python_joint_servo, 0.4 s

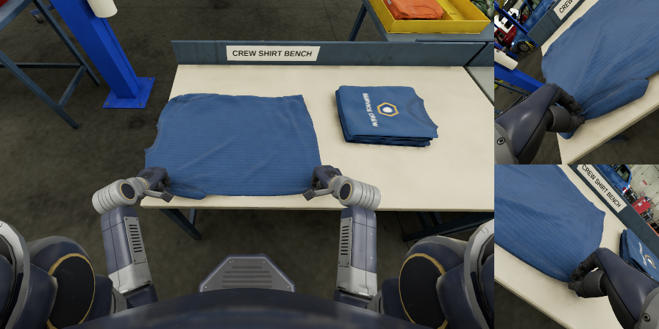R joints 14 -14 0 109 13 -60 -22, 391 -235 16, 1 0 -100, 100 9 1, 0, tips 16 38 126, 21 52 126, 5 53 126, -13 47 122, -27 49 110. L joints 14 -12 9 108 20 -64 -31, 385 278 18, 0 0 -100, -100 9 0, 0, tips 16 -39 125, 22 -53 126, 6 -52 126, -12 -47 122, -28 -49 109. Torso joints 641. Base. Head 0 60. Camera 97 0 685, 50 0 -87, 0 -100 0
right.servo_j([0.240, -0.248, 0.002, 1.910, 0.226, -1.046, -0.382])
right.gripper.move(0.000)
right.move_thumb(0.016, 0.038, 0.126)
right.move_index(0.021, 0.052, 0.126)
right.move_middle(0.005, 0.053, 0.126)
right.move_ring(-0.013, 0.047, 0.122)
right.move_little(-0.027, 0.049, 0.110)
left.servo_j([0.246, -0.214, 0.164, 1.893, 0.353, -1.112, -0.549])
left.gripper.move(0.000)
left.move_thumb(0.016, -0.039, 0.125)
left.move_index(0.022, -0.053, 0.126)
left.move_middle(0.006, -0.052, 0.126)
left.move_ring(-0.012, -0.047, 0.122)
left.move_little(-0.028, -0.049, 0.109)
torso.move(0.641)
base.move(0.000, 0.000, 0.000)
head.move(-0.001, 1.050)

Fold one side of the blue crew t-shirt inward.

right.servo_j([0.240, -0.208, 0.006, 1.962, 0.218, -1.144, -0.362])
right.move_thumb(0.020, 0.080, 0.103)
right.move_index(0.019, 0.029, 0.115)
right.move_middle(0.005, 0.041, 0.120)
right.move_ring(-0.013, 0.048, 0.122)
right.move_little(-0.027, 0.049, 0.109)
left.servo_j([0.243, -0.165, 0.165, 1.935, 0.331, -1.204, -0.517])
left.move_thumb(0.020, -0.081, 0.103)
left.move_index(0.019, -0.031, 0.115)
left.move_middle(0.005, -0.039, 0.120)
left.move_ring(-0.012, -0.048, 0.122)
